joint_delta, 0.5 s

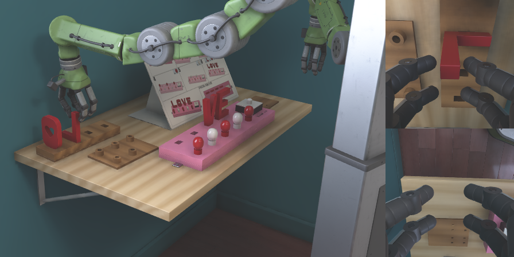R joints 33 -23 77 61 115 154 -29, 405 -407 175, 0 0 -100, -35 94 0, 30, tips 18 -23 146, 18 23 147, -18 23 146, -18 -23 147. L joints 21 42 19 33 150 117 -47, 634 374 113, 3 -15 -99, 97 23 0, 27, tips 18 21 147, 18 -22 147, -18 -20 146, -18 20 146. Torso joints 767. Base. Camera -723 1114 732, 69 -60 -40, -64 -76 4

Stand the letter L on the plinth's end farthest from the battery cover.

R500500500500500500500499i500500500m500501500r500500500 L500496504503499503498498t500498500i500504500m500502500r500498501 B500500500
